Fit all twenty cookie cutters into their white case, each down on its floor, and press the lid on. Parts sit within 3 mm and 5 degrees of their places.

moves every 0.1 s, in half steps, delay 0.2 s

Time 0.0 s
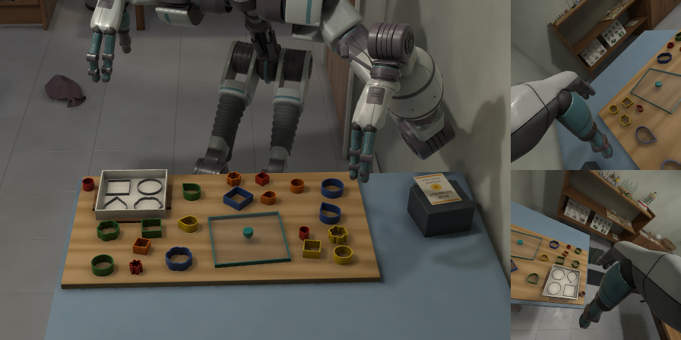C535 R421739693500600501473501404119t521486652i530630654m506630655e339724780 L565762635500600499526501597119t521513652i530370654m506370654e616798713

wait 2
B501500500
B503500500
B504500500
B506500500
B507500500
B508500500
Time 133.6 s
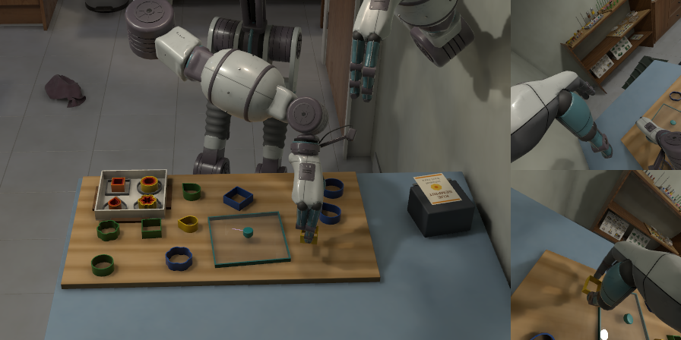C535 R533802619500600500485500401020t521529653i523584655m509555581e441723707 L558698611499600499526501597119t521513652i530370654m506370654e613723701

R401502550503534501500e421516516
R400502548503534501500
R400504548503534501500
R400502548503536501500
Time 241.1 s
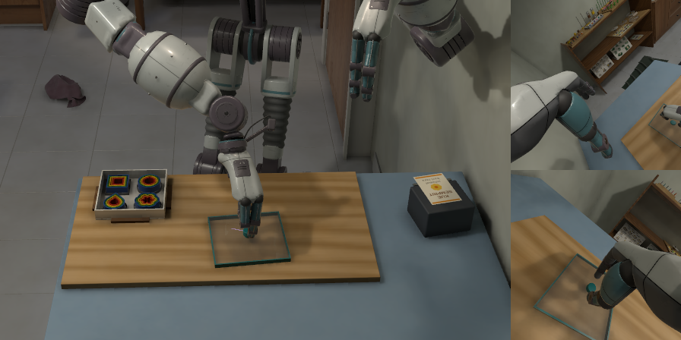C535 R500807628500600500521500402021t521529654i523587655m508554593e406701708 L558697611499600499526501597119t521513652i530370654m506370654e613723701

R498520501
R498524501
R500520500
R500510500
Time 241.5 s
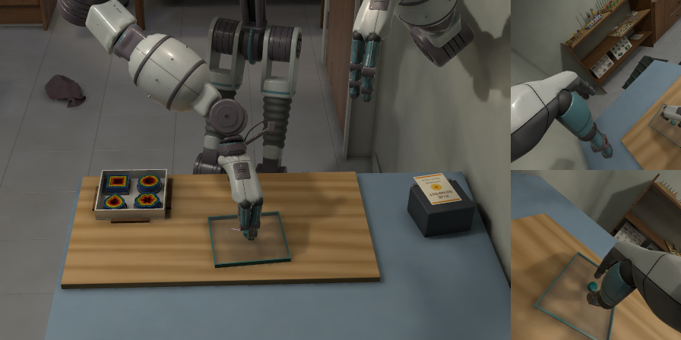C535 R500810628500600500521500402021t521529654i523587655m508554593e406703708 L558698611499600499526501597119t521513652i530370654m506370654e613723701

R500504500
hold
hold
Rt500503500i500498500
Rt500506500i500494500
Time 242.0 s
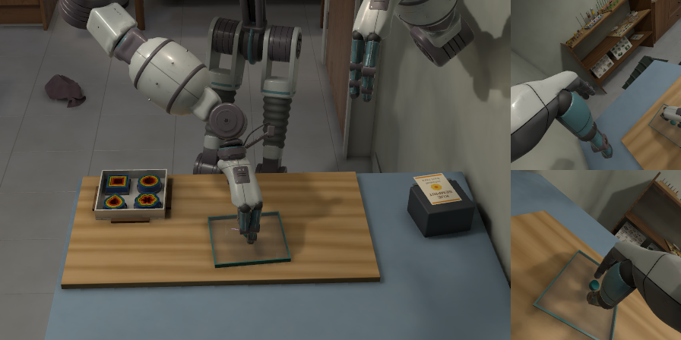C535 R500812628500600500521500402021t521529654i523587655m508554593e407705708 L558698611499600499526501597119t521513652i530370654m506370654e613723701

Rt500509500i501491500
Rt500510500i501489500
Rt500505500i501494500
Rt500501499i500498499
Rt501507497i501492497m500500498
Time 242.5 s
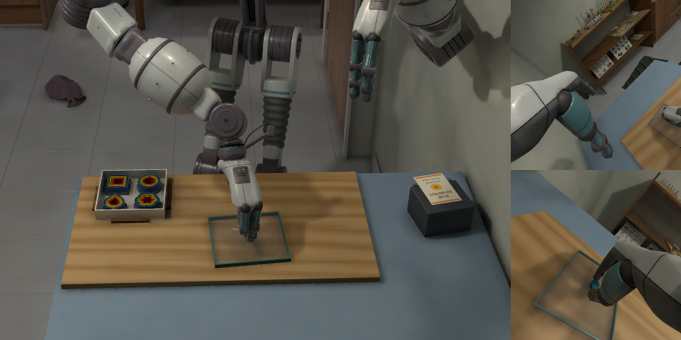C535 R500812628500600500521500402009t521537654i523579655m508554593e407705708 L558698611499600499526501597119t521513652i530370654m506370654e613723701

Rt501514496i502486496m501499496
Rt502518495i503483495
Rm500500496
Rt502518495m500500496
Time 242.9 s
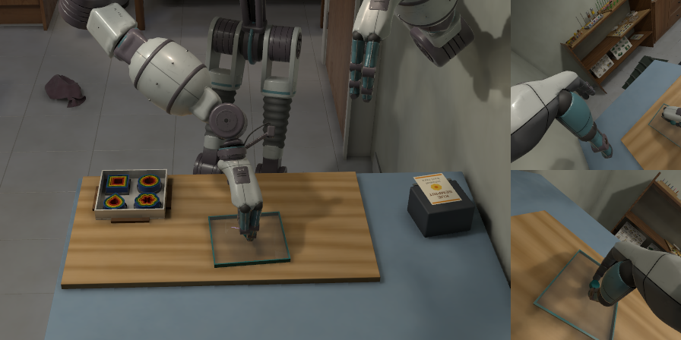C535 R500812628500600500521500402007t522538653i524577655m508554591e407705708 L558698611499600499526501597119t521513652i530370654m506370654e613723701

Rm500500496
Rm500500496
R500498500
R500480500i502483495m500500496
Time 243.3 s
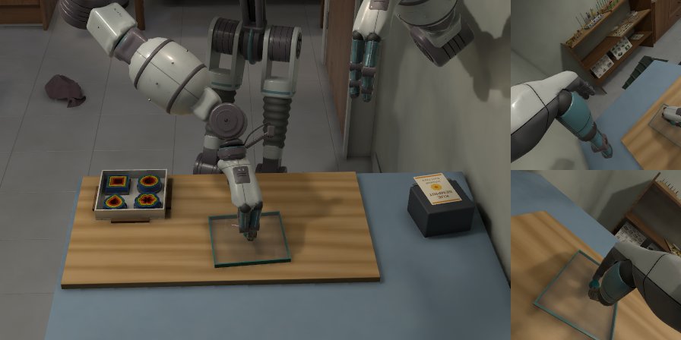C535 R500812628500600500521500402006t522539653i524577655m509554586e407705708 L558698611499600499526501597119t521513652i530370654m506370654e613723701

R500462500
R494452502
R486454509i503483494m500501498
R468448517
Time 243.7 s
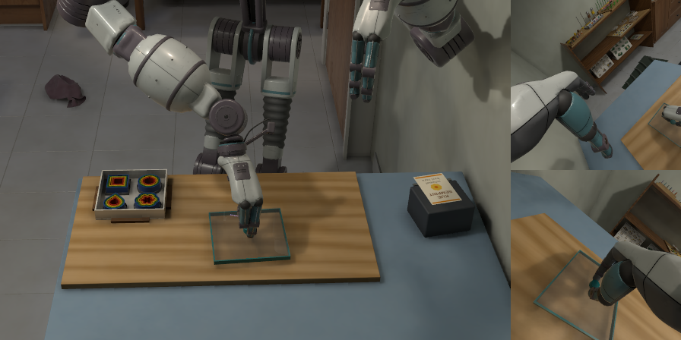C535 R500808628500600500521500402006t522539653i523577655m509554581e406702708 L558698610499600499526501597119t521513652i530370654m506370654e613723701

R452446527
R430462536502502499500
R416486545502504499500
R407500548e415486543
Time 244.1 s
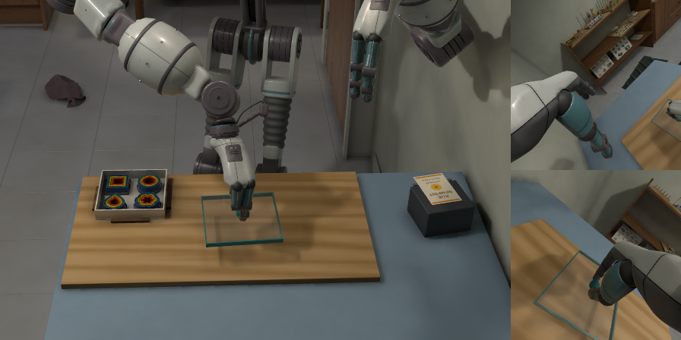C535 R494798631500600500521500402007t522539653i524576655m509555579e397695710 L558698610499600499526501597119t521513652i530370654m506370654e613723701

R407502550500504500500e417486547
R409500550
R409500550502504499500
R408500548
